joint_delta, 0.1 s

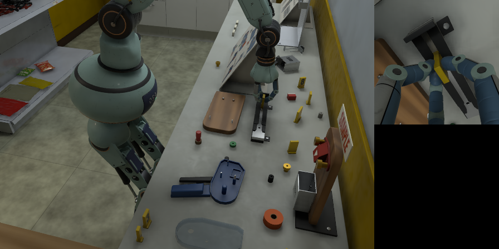R joints -3 34 107 3 29 59, 480 37 57, 6 4 -100, 51 -86 -1, 2, tips 0 -7 145, 13 7 146, -6 2 145. Torso joints 280. Base. Camera 463 -983 704, -20 76 -62, 97 25 0

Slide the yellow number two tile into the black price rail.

R470502496492500537513t500518488i475485482m524487480 B500500500
